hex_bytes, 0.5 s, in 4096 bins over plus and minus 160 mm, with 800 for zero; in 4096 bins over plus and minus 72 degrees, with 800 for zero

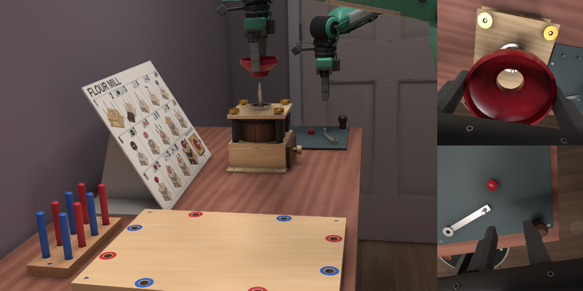R 315 327 1727, 0 100 0, 24 0 97, 33. L 96 184 1459, 1 100 -1, 25 0 97, 99. Base. Camera 1253, -1 26 96, 100 6 0

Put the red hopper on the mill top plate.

7FF7FB804800800800B2C82B822AC4800800800257800800800
